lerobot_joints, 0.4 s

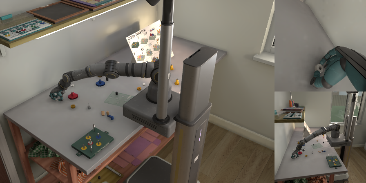R joints -33 85 -32 39 -132 -26 163, 663 256 -2, 0 0 -100, 94 34 0, 12, tips 14 22 90, 14 56 92, 5 37 63. Torso joints 569. Base. Camera -664 1147 1110, 50 -65 -57, -79 -61 0
{"j1.pos": -33.3, "j2.pos": 85.0, "j3.pos": -31.9, "j4.pos": 38.5, "j5.pos": -131.9, "j6.pos": -26.5, "j7.pos": 162.8, "grip.pos": 14, "thumb_x.pos": 14.1, "thumb_y.pos": 22.4, "thumb_z.pos": 90.3, "index_x.pos": 14.3, "index_y.pos": 56.4, "index_z.pos": 91.6, "middle_x.pos": 5.3, "middle_y.pos": 36.6, "middle_z.pos": 62.5, "t1.pos": 568.7, "forward.pos": 0.0, "left.pos": 0.0, "turn_left.pos": 0.0}

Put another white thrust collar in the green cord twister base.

{"j1.pos": -33.3, "j2.pos": 85.0, "j3.pos": -31.9, "j4.pos": 38.5, "j5.pos": -131.9, "j6.pos": -26.5, "j7.pos": 162.8, "grip.pos": 6, "thumb_x.pos": 15.1, "thumb_y.pos": 25.3, "thumb_z.pos": 90.3, "index_x.pos": 15.4, "index_y.pos": 49.9, "index_z.pos": 91.7, "middle_x.pos": 5.3, "middle_y.pos": 36.3, "middle_z.pos": 63.0, "t1.pos": 568.7, "forward.pos": 0.0, "left.pos": 0.0, "turn_left.pos": 0.0}
